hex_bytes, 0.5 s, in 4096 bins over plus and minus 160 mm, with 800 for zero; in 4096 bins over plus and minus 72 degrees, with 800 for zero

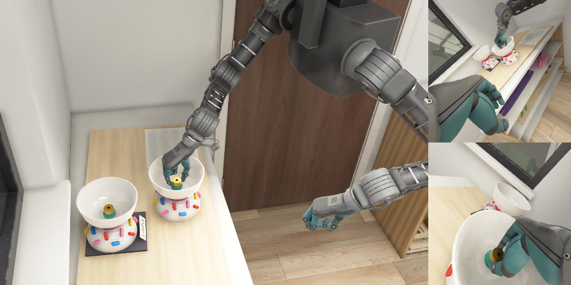R -78 1054 1096, 0 100 0, -89 0 -45, 17, tips 15 23 125, 15 67 126, 6 45 70, -11 42 62. L 340 971 846, 0 100 0, 97 0 -23, 30, tips 15 -25 124, 23 -69 126, 6 -69 125, -10 -40 66. Base. Camera 1183, 3 63 78, 100 -4 0

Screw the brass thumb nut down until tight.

800800800800800800ECE7038808088EC78A803800800800800800800800800800800800800B03800800800800800800800800800800800800800800800
